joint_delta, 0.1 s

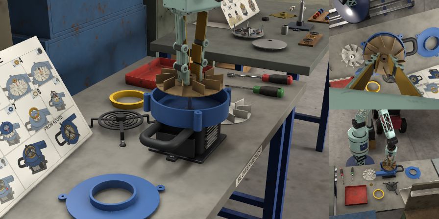R joints 3 30 111 0 39 -133, 722 -43 199, 1 0 -100, 77 64 0, 31. Torso joints 104. Base. Camera 817 1106 603, -3 -92 -40, -100 3 0

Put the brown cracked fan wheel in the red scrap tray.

R512487522491457540492 B500500500
